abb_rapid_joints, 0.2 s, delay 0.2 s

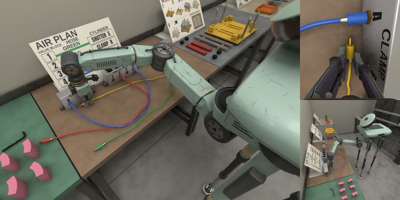R joints 12 103 -87 79 92 -92 -18, 785 277 23, 17 -2 -98, 98 -9 17, 14. Torso joints 585. Base. Camera 167 397 608, 51 -44 -74, -68 -74 -2
MoveAbsJ [11.7,102.8,-87.1,78.8,92.4,-92.4,-17.6], vmax, fine, tool0;
g_MoveTo 13.9;
Set_torso [585.2];
Set_base [0.0,0.0,0.0];

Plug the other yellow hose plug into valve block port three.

MoveAbsJ [11.7,103.2,-86.6,78.9,92.8,-93.1,-17.5], vmax, fine, tool0;
g_MoveTo 0.3;
